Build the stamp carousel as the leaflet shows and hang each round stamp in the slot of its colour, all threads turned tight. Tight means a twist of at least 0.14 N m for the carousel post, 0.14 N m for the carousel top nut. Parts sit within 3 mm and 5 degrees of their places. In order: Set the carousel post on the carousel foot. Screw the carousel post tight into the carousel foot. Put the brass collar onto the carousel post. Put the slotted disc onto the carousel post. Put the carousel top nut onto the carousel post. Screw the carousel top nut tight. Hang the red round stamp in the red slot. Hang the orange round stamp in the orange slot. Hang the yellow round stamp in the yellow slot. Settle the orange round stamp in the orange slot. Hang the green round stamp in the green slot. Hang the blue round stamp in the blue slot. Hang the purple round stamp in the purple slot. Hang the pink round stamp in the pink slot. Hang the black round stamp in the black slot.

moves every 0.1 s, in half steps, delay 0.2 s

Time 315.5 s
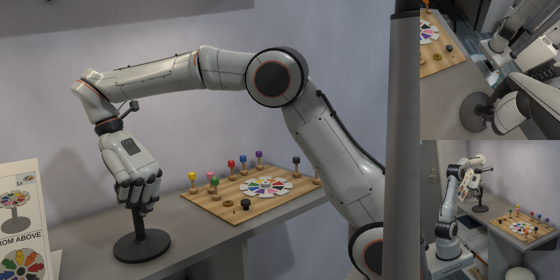C515 R448588444475595518578531446011t520544676i522588678m509564589r485561580l469560573e530515409

R502500501499496502500t502503499i501497499
Rt500499500i500501500
R502500501500494500500i500501500
R504500502498476499500t500498500i500501500
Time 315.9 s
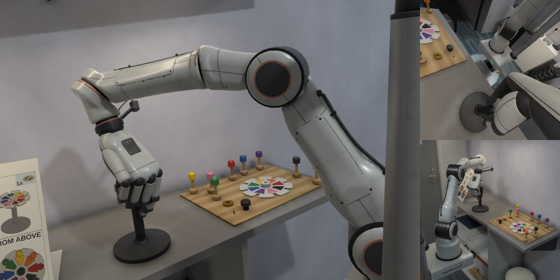C515 R448588444474595518579531448012t521543676i522590678m509564589r485561580l469560573e531515409

R504498502497456501500t500498500i500502500
R505498502499430502500t500495500i500504500m500500501r500500501l500500501
R505498504500410500500i499505500m500500503r500498506l500500504
R504498506501404498500m500498510r500498505l501497507
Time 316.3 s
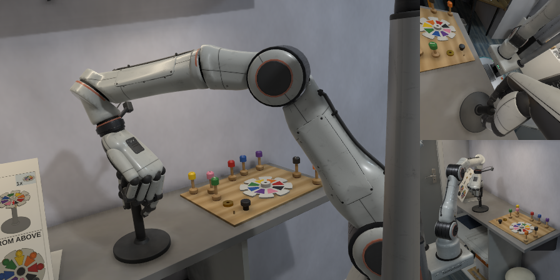C515 R448588445469595505594531484018t521539676i522593678m509564590r485560580l468560573e532513408

R501498507501400498500i500501500m500499506r500498509l502495506
R499498506503400499500m499499510l501497505
R499498506503402499500m499500508r500499507l501498504
R498496505500404500500r500500503
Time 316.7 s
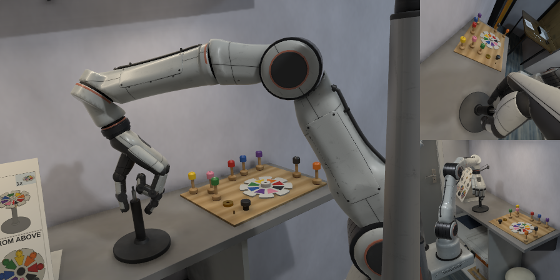C515 R448588445475595482579531554020t521538676i522596678m509562600r486558590l469555581e538510404

R496496505500402500500r500500503l501500502
R496498505502402501500t501500500l500501502
R494498504502402501500m500500501
R495496502501402503500
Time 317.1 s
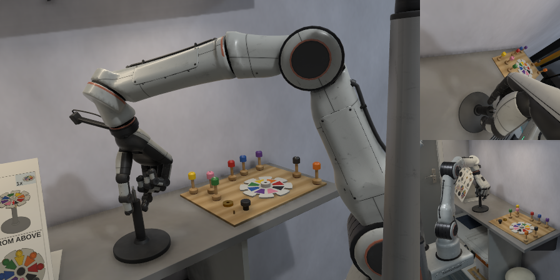C515 R448588446492595470529531591020t521538676i522596678m509562604r486558593l470555584e546507402

R493496501499404502500
R494498499499408502500
R495500498498414504500
R495498496498418504500
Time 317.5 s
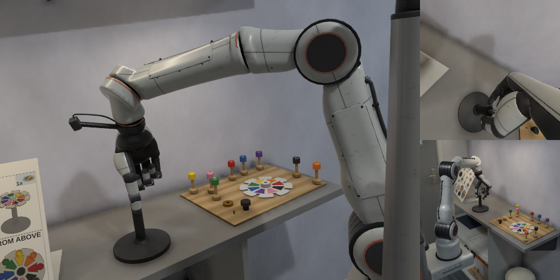C515 R447588446515595472460532586020t521538676i522596678m509561605r486558594l469556585e551506401

R498496495500420504500
R499498493498422504500
R499498493497422503500
R499500493497422501500
